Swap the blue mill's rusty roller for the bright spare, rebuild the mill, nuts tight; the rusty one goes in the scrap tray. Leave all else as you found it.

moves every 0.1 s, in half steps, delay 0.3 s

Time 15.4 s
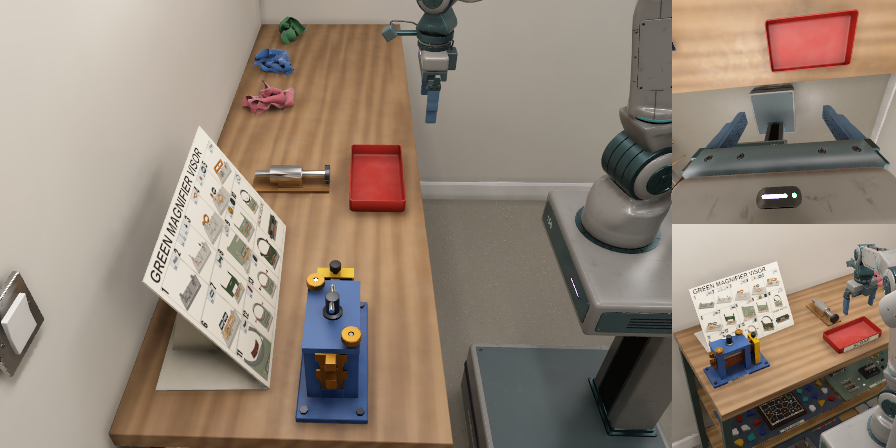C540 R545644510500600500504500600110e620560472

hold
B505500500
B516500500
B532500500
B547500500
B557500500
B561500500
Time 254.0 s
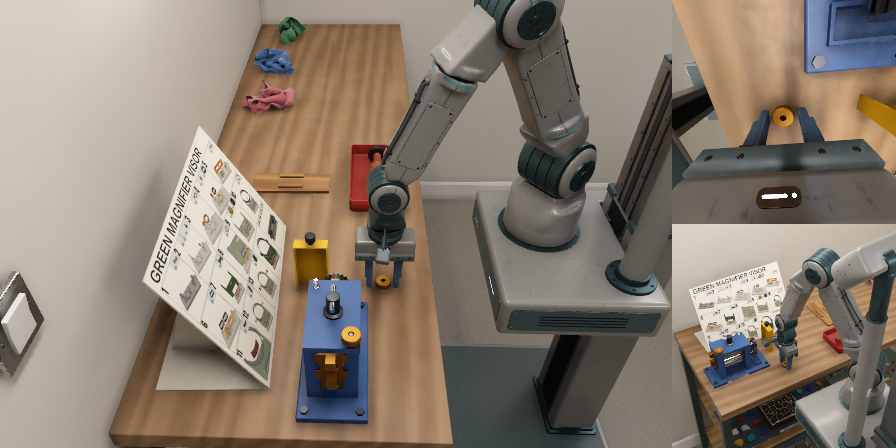C540 R520706444500600500400500503042e562570449

hold
R500482500
R498462497502494499500
R489434486502470499500
R478416474500444500500
R463406462500420500500
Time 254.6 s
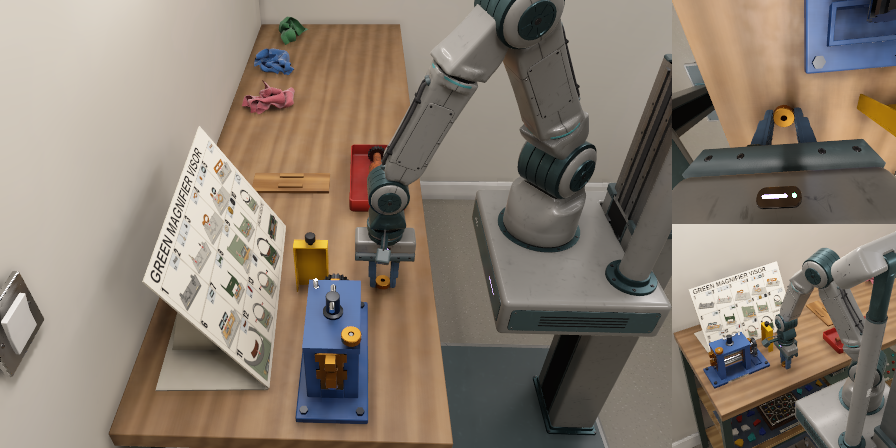C540 R520706444500600500400500503028e563570449

R458406453500408500500e531484518
R451410446500400500500e517492508
R451416441500398500500
R448420441500400500500
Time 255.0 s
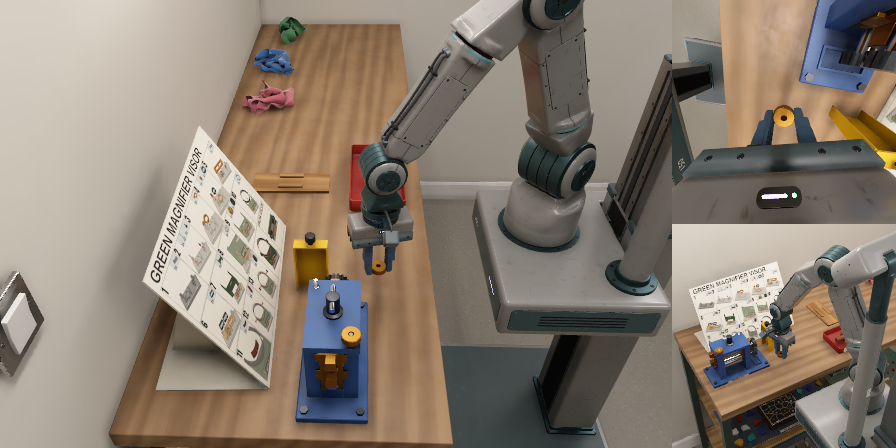C540 R516690440500600500405500470028e572565454

R446424437500400500500
R442428432500398500500
R441434431500400500500
R437446428499416498500
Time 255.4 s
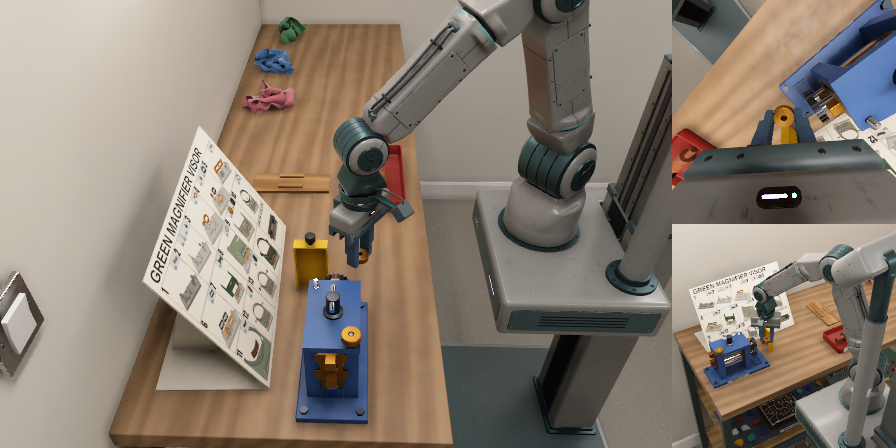C540 R506673429500600501446501416028e573564455

R440464432497436499500
R459494455498462501500
R484520482
R500530500
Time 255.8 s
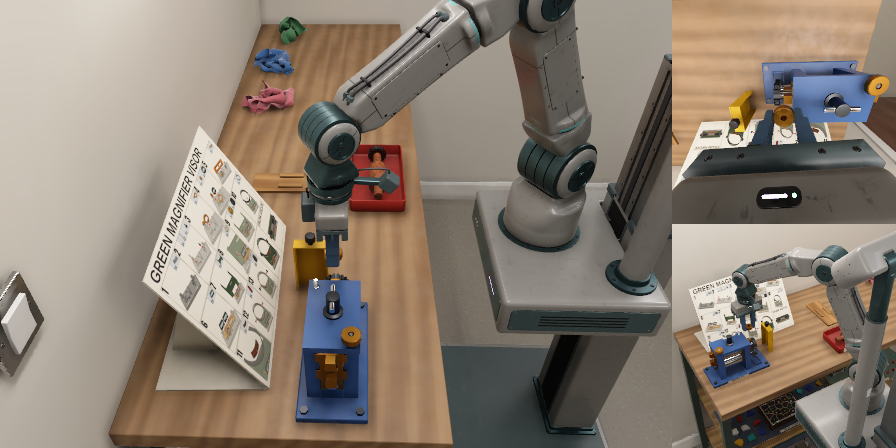C540 R496661417500600501503501400028e566567452

R501528502
R500518500
R500506500
hold
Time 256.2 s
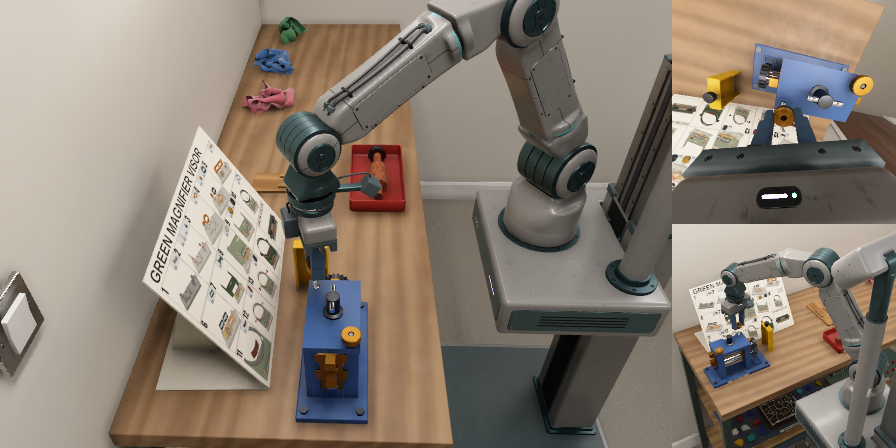C540 R489662409500600500525500403028e561571449

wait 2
R501504502
R499510503499500498500e500502493
R499516503
R500514500
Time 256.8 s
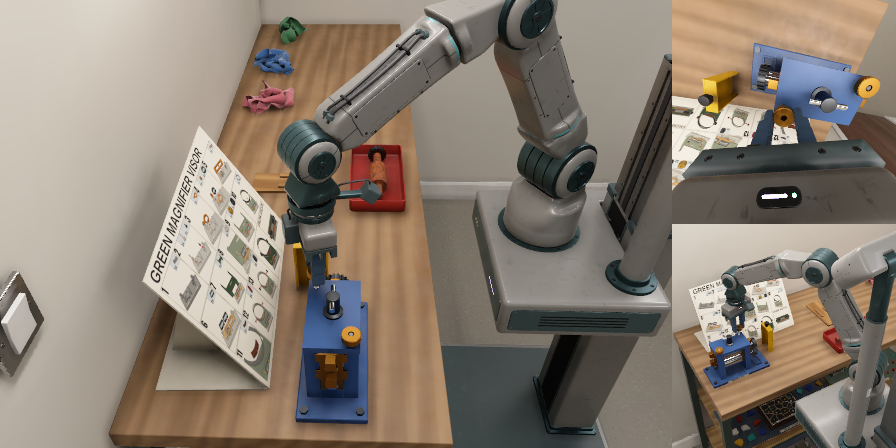C540 R489664409500600500525500403028e560571449

R502510499
hold
hold
hold
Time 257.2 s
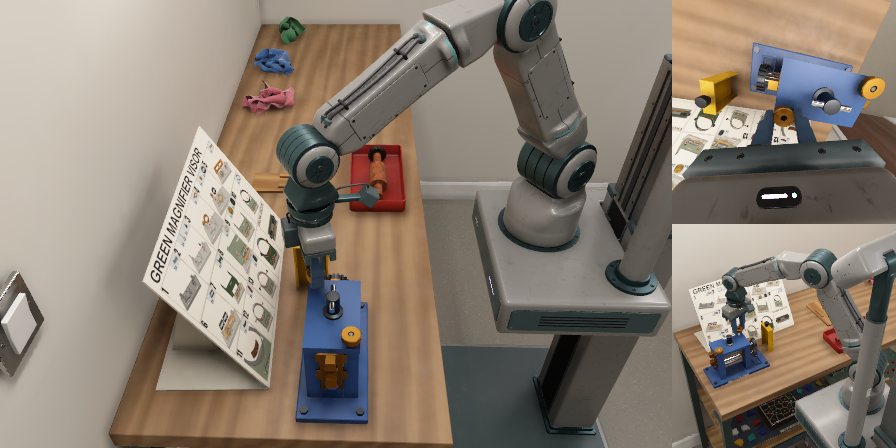C540 R489666409500600500525500403028e560571448

R501504502
R500508500
R500510500
R500510500
hold
